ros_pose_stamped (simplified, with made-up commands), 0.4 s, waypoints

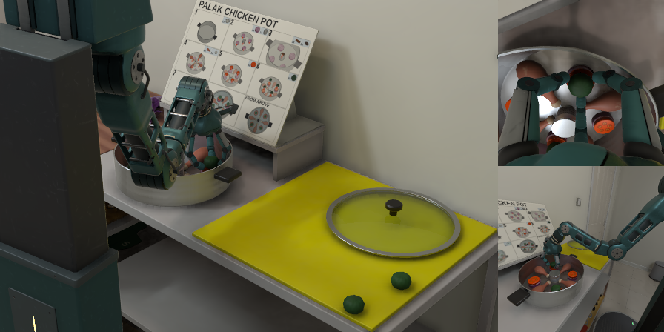R 572 124 47, 10 -12 -99, -86 -51 -3, 42, tips 0 -29 152, 26 15 152, -25 14 153. Base. Camera -947 -932 978, 76 47 -46, 53 -85 1
pose: {position: {x: 0.5721, y: 0.1236, z: 0.0466}, orientation: {x: 0.867, y: -0.493, z: 0.074, w: 0.025}}
gripper: {position: 0.0419}
thumb: {thumb_x: 0.0000, thumb_y: -0.0295, thumb_z: 0.1520}
index: {index_x: 0.0256, index_y: 0.0148, index_z: 0.1519}
middle: {middle_x: -0.0248, middle_y: 0.0143, middle_z: 0.1526}
base: {forward: 0.0000, left: 0.0000, turn_left: 0.000}

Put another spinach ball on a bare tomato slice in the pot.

pose: {position: {x: 0.5665, y: 0.1206, z: 0.0804}, orientation: {x: 0.870, y: -0.487, z: 0.074, w: 0.029}}
gripper: {position: 0.0435}
thumb: {thumb_x: 0.0000, thumb_y: -0.0305, thumb_z: 0.1520}
index: {index_x: 0.0258, index_y: 0.0148, index_z: 0.1519}
middle: {middle_x: -0.0269, middle_y: 0.0154, middle_z: 0.1526}
